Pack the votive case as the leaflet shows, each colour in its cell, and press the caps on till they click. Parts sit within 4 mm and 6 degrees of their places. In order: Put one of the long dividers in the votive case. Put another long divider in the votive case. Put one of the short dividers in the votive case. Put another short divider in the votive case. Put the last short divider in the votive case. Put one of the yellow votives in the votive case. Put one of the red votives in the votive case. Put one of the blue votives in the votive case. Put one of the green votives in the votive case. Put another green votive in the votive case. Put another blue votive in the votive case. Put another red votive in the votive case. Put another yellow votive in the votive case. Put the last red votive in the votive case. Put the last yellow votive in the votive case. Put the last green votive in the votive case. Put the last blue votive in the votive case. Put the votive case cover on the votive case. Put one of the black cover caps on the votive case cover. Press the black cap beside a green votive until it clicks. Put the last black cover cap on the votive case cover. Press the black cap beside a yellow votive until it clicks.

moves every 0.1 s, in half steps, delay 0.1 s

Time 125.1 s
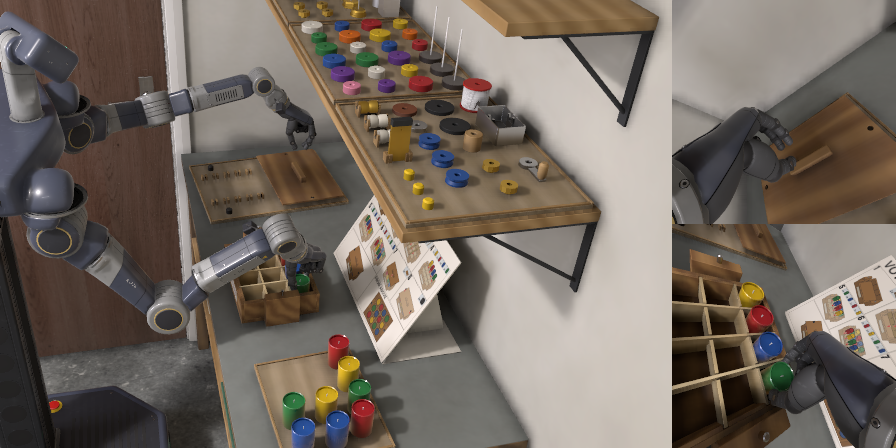C534 R491787602500600500548500588027t515518624i515574625m507545563r490542556l478542551e420778564 L486774747500600500406500467016t515468624i523437625m506438625r490460566l479461560e386736719

R497474495t500497500i499503500
R498452487t500496500i500504500
R500450462t500491500i501511500m500499505r500500503l500499501
R499462436500502500500i501509500m500499506r500499504l501498505
R498478412500504500500m500500506r500499507l500499504
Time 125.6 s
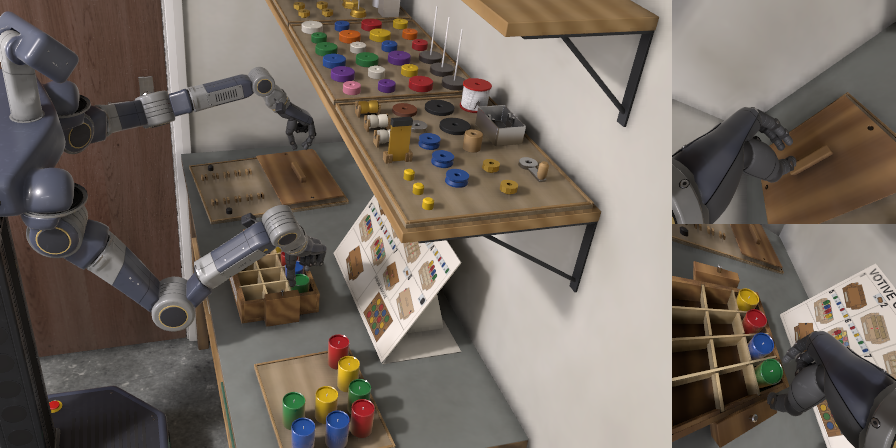C534 R492778597500600500547500588038t515511624i515583626m507544565r490541558l478541552e423775563 L486774747500600500406500467016t515468624i523437625m506438625r490460566l479461560e386736719

R498492399500506500500m500500506l500499503
R499498394500506500500m500499505r500500504l500500502
R498500397500506500500r500500502
R498500397500506500500r500500502l501500502
R498500397500506500500m500500501
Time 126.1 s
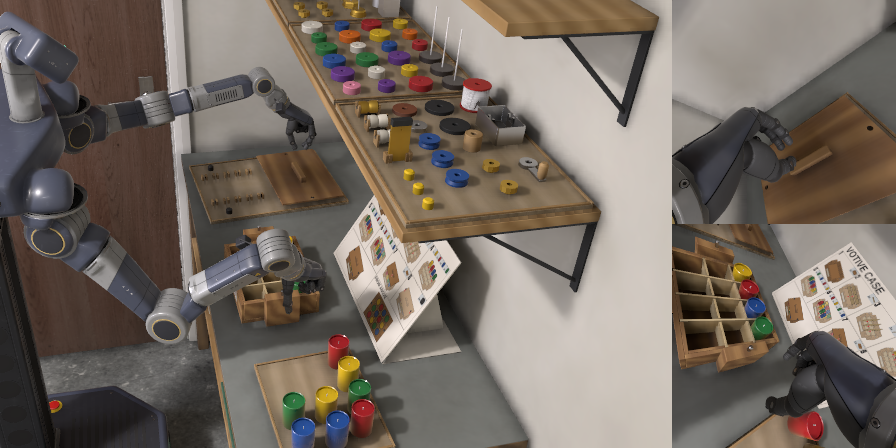C534 R492776570501600500552499585042t515507624i515586625m507543573r490541565l478540557e424775553 L486774747500600500406500467016t515468624i523437625m506438625r490460566l479461560e386736719

R499500396498506501500l500500502
R499498396498506501500
R499498396500506500500
R498500397500506500500l501499501
R498498397500506500500
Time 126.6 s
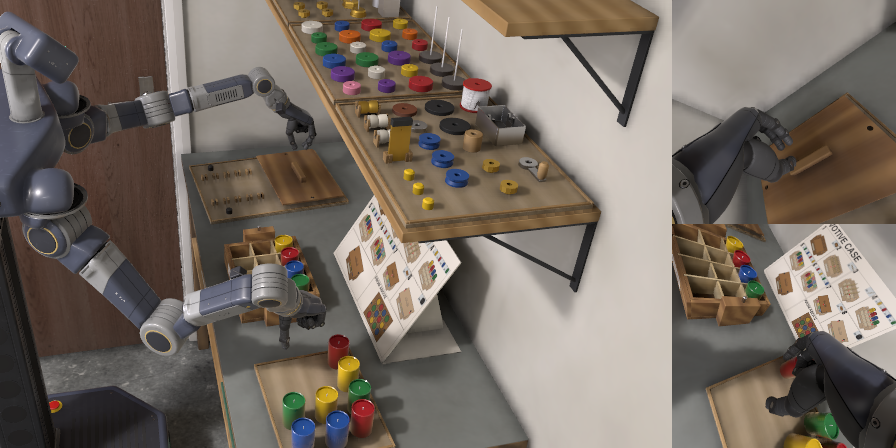C534 R492776542500600500557500582042t515507624i515586625m507543574r490541566l478540559e425772541 L486773747500600500406500467016t515468624i523437625m506438625r490460566l479461560e386736719

R498498397500506500500
R498498397500506500500
R498502399498506501500
R497518410497506499500
R497532428
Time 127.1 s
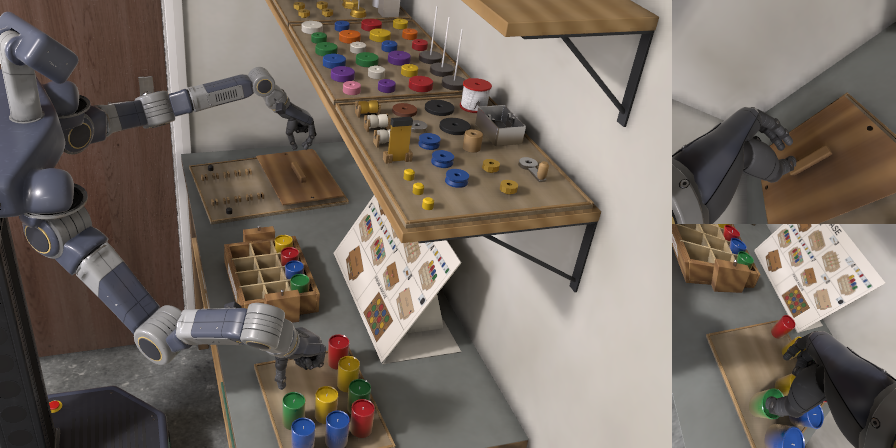C534 R492777514500600500562500579042t515507624i515586625m507543574r490540566l479539560e425766528 L486773747500600500406500467016t515468624i523437625m506438625r490460566l479461560e386736719

R498524459
hold
R498498501
hold
hold
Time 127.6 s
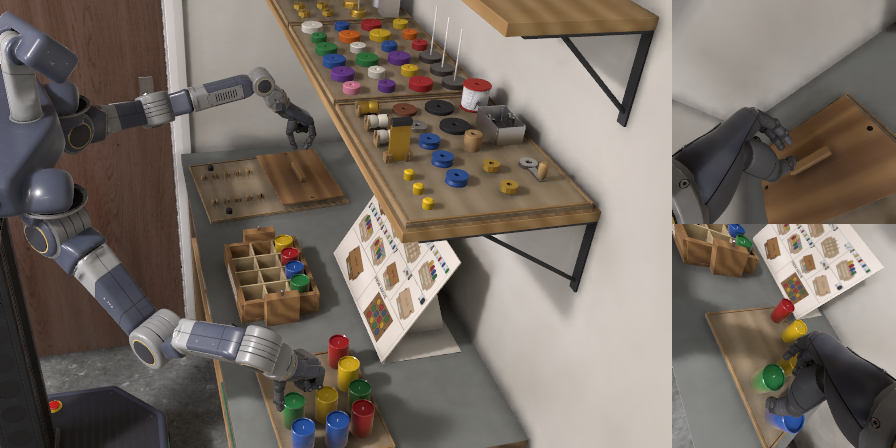C534 R492781507500600500562500578042t515507624i515586625m507543574r490540566l479539560e424764523 L486773747500600500406500467016t515468624i523437625m506438625r490460566l479461560e387736719

hold
R498500501
R497500504
hold
R498498501
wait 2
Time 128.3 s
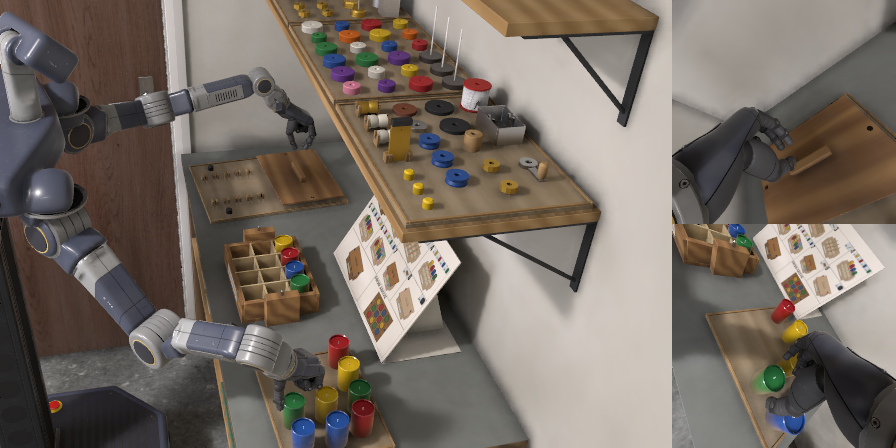C534 R492781507500600500562500578042t515507624i515586625m507543574r490540566l479539560e424764524 L486773747500600500406500467016t515468624i523437625m506438625r490460566l479461560e387736719

R498514501t500505500i500495500
R496528502
R496528502
R498518501t500504500i500495500
Ri500495500
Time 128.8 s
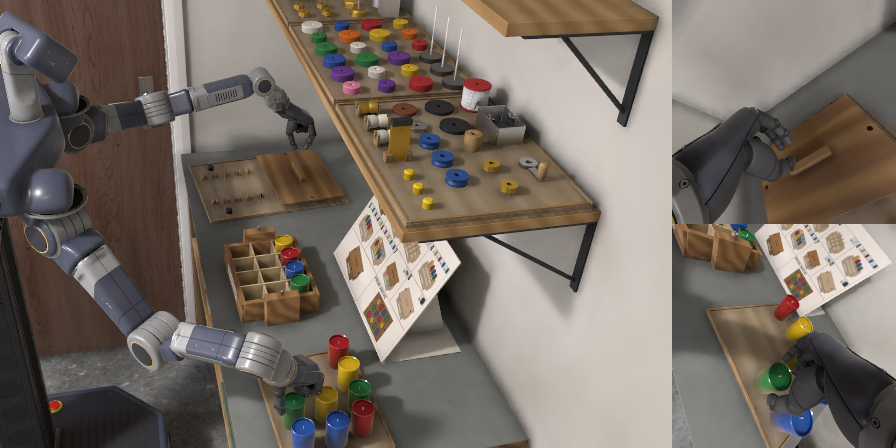C534 R492786507500600500562500578036t515512624i515581625m507543574r490540566l479539560e423766525 L486773747500600500406500467016t515468624i523437625m506438625r490460566l479461560e387736719

R497502499t500503500i500495500
Rt500504500i500495500
Rt500504500i500495500
Rt500504500i500499500
Rt500504500i500501500
Rt500503500i500495499
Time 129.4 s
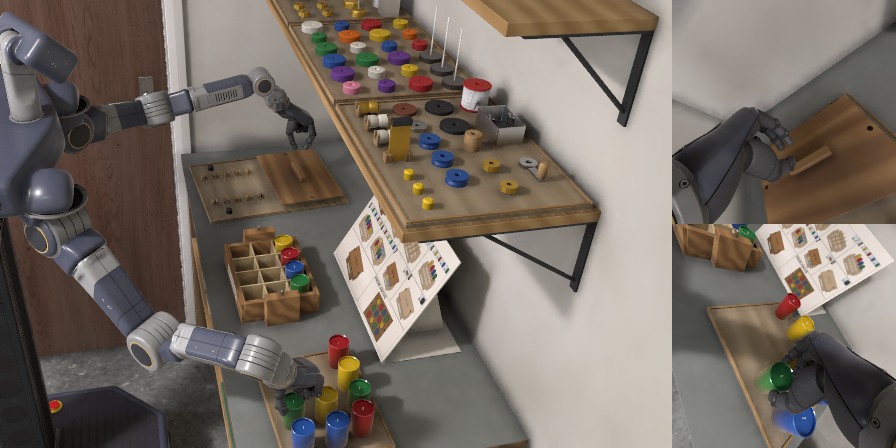C534 R492787507500600500562500578027t515517624i515575626m507543574r490540566l479539560e422767525 L486773747500600500406500467016t515468624i523437625m506438625r490460566l479461560e387736719

R498498501t501508499i502487498m500500498r500500498l500501498
Rt501514497i502480496m500500497r500500497l500500497
R498492501t501516497m500500497l501500497
R497460499t501518497i502482496m500500497r500500497l501500497
R498426501t501519496m500500497r500500497
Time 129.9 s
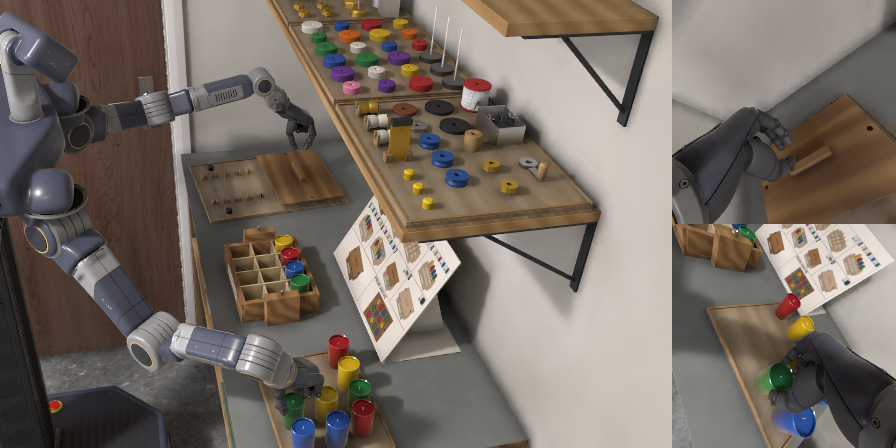C534 R492786507500600500562500578025t515518624i515572625m507543571r490540563l479539557e423766524 L486773747500600500406500467016t515468624i523437625m506438625r490460566l479461560e387736719

R495410509m500500497l500500498
R493414523m500500497r500500497l500500498
R490430549e512488507
R484448574m500500497r500501497l500501498e494508501
R478470594501496502500e483524501
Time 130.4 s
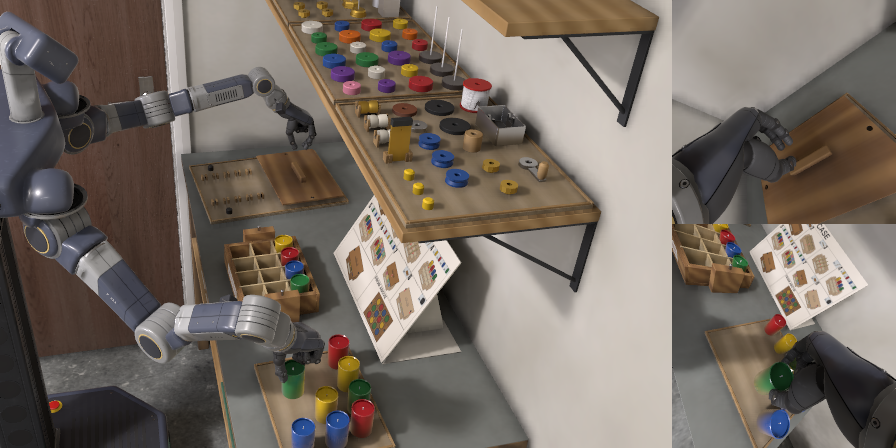C534 R491766513501600500562500578025t515518624i515572625m507543567r490540559l479539554e427760524 L486773746500600500406500467016t515468624i523437625m506438625r490460566l479461560e386736719

R478486603m500500497l500501498e484530512
R477496606503496501500m500501498r499501498e489532523
R477498606502496499500e486526518
R479498605502496499500e485518505
R479498605502494499500t502518497m500501499r500502499l500501499e488510494
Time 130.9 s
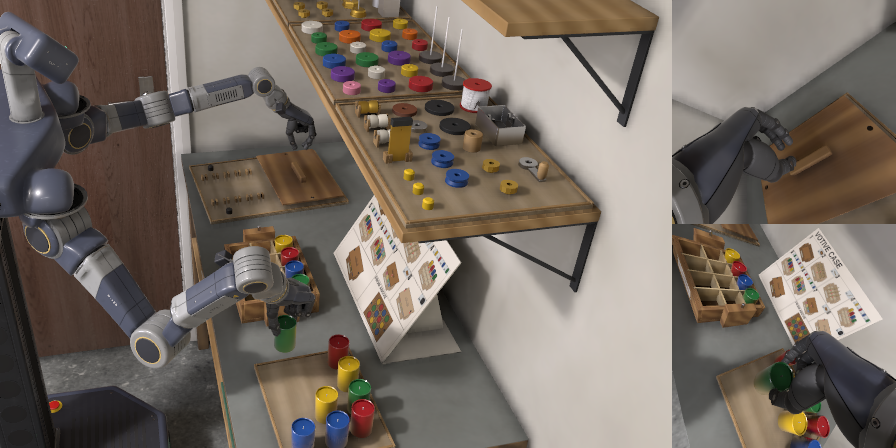C534 R485763540500600499560500580025t515518624i515572625m507544563r490542556l479541551e423768527 L486773747500600500406500467016t515468624i523437625m506438625r490460566l479461560e387736719

R477498606e493504490
R479498605503496501500e498494487
R479498605503496501500e504488489
R478498603500496500500e512490507
R479498605500496500500e521496530
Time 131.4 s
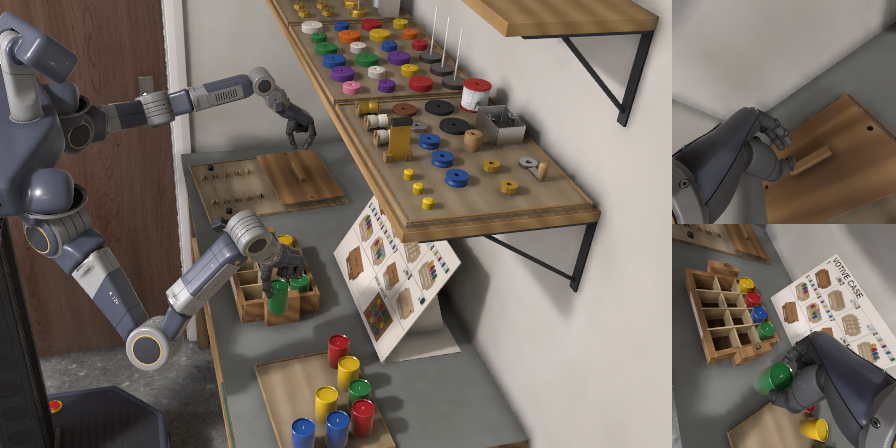C534 R480763569500600500556500583026t515518624i515572625m507545563r490543556l478542550e421768525 L486773747500600500406500467016t515468624i523437625m506438625r490460566l479461560e387736719

R479498605502496499500e524498542
R479498605502496499500e526496545
R478496603502496499500e525492548
R478496603502496499500e527490552
R478498603502496499500e526488554
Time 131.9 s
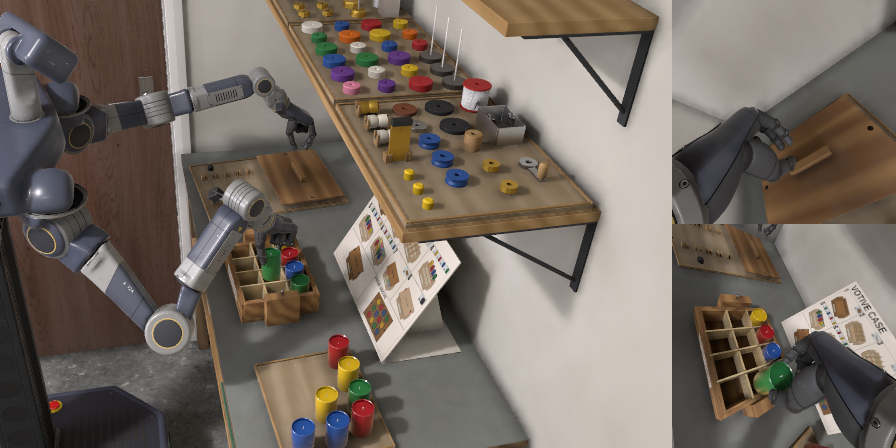C534 R474762601500600500553500585026t515518624i515572625m507545563r490543556l478542550e429766538 L486773747500600500406500467016t515468624i523437625m506438625r490460566l479461560e386736719

R479500605500496500500e525484557
R479500605500496500500e524482560
R477508602500496500500e517486558
R480518594502496499500
R485534571
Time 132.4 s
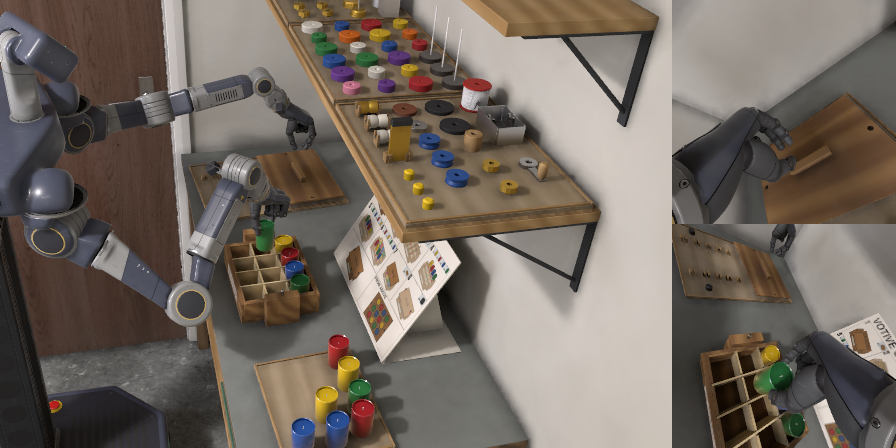C534 R469763627499600499550501587026t515518624i515572625m507545563r490543556l478542550e434762551 L486774747500600500406500467016t515468624i523437625m506438625r490460566l479461560e386736719

R488548545e482528528
R493534519
hold
hold
R498498496
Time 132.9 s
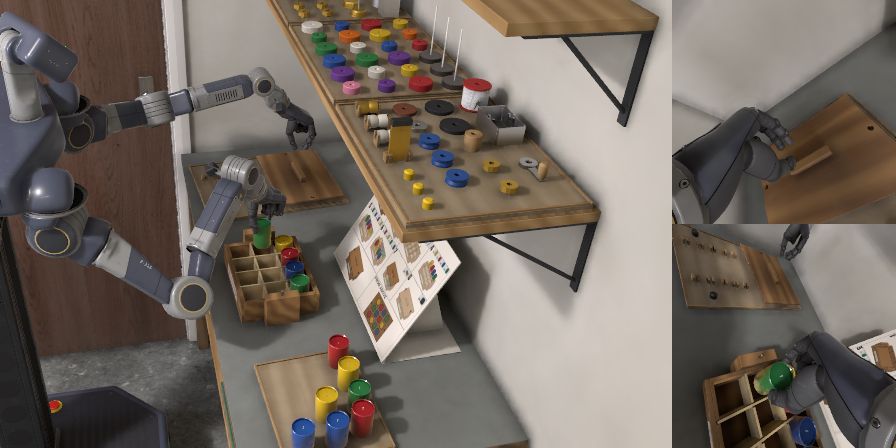C534 R466772639500600500549500587026t515518624i515572625m507545563r490543556l478542550e432766557 L486774747500600500406500467016t515468624i523437625m506438625r490460566l479461560e386736719

hold
hold
hold
R500496496
hold
R498498496
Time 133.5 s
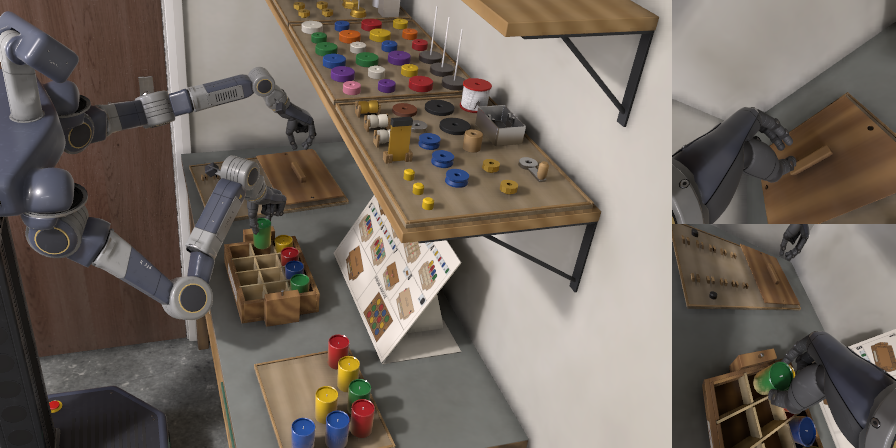C534 R467772639500600500549500587026t515518624i515572625m507545563r490543556l478542550e432766557 L486774747500600500406500467016t515468624i523437625m506438625r490460566l479461560e386736719

hold
hold
R499516498
R499534498
R498540496
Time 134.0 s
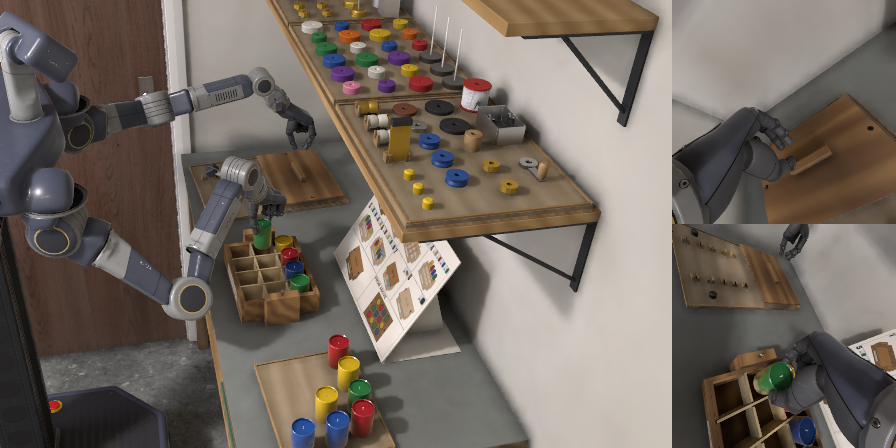C534 R467773639500600500549500587026t515518624i515572625m507545563r490543556l478542550e431767557 L486774747500600500406500467016t515468624i523437625m506438625r490460566l479461560e386736719

R499538498
R499540498
R499538498
R499528498
R499514498
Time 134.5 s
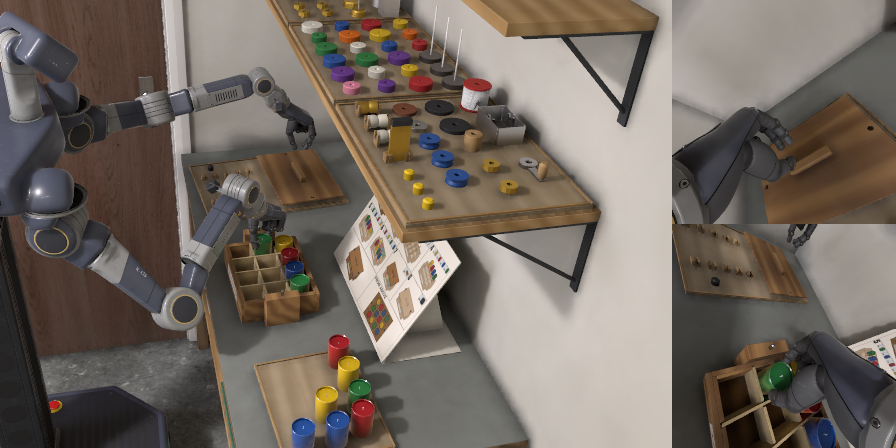C534 R467785639500600500549500587026t515518624i515572625m507545563r490543556l478542550e426773555 L486774747500600500406500467016t515468624i523437625m506438625r490460566l479461560e386736719

R499504498
hold
hold
R496500497500498500500t500509499i501491499
Rt500499500i500499500
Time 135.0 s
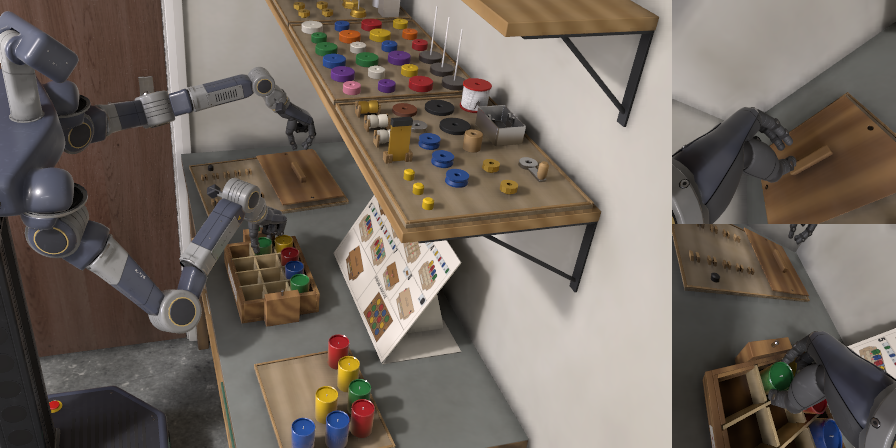C534 R467787639500600500549500587026t515518624i515572625m507545563r490543556l478542550e425774555 L486774747500600500406500467016t515468624i523437625m506438625r490460566l479461560e386736719

R498500496500498500500t500498500i500501500
R498496496500498500500t500497500i500502500
R500474491t500497500i500503500
R504454480t500493500i500509500m500499503r500499502l500499501
R515460448500510500500t500492500i500513499m500499506r500496504l500499503
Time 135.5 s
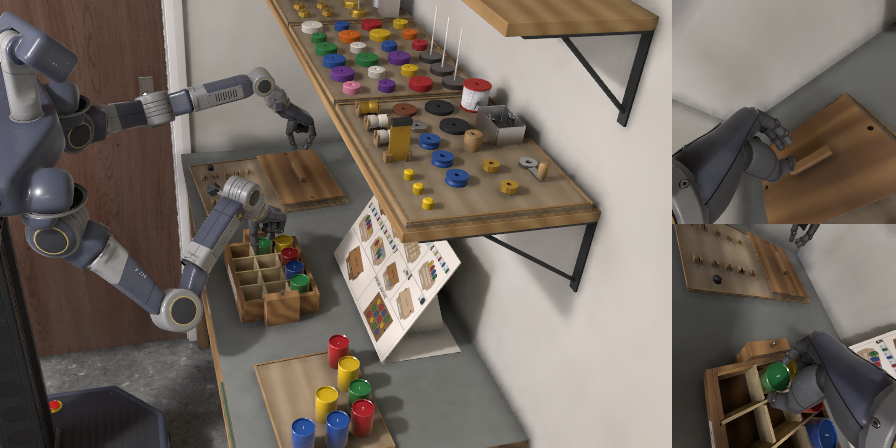C534 R467783638500600500547500588031t515515625i515576626m507545563r490543556l478541550e426773555 L486774747500600500406500467016t515468624i523437625m506438625r490460566l479461560e386736719

R524480416500522500500i500509500r500499505l501498506
R530492400500526500500m500500506r500499503l500500504
R531498397500526500500t500499500i500499500m500500506r500500506l500499502e479514450
R531500397500528500500l500500502e479512452
R532500399500528500500r500500504e478510457
